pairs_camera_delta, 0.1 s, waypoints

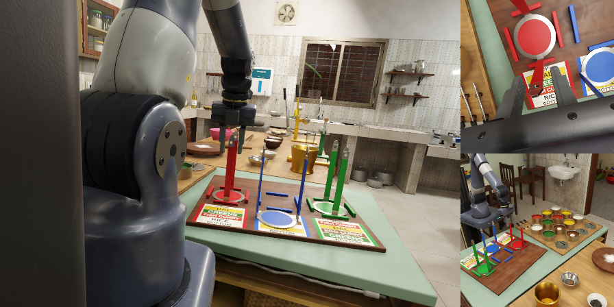R 3 -15 732, -7 92 38, 99 12 -10, 37. Base. Camera 316, 9 -97 -22

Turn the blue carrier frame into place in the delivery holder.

position x=+10 y=-58 z=-18 rotation rx=+0.1 ry=-0.5 rz=+0.1 | base forward=+0 left=+1 turn_left=+0.0
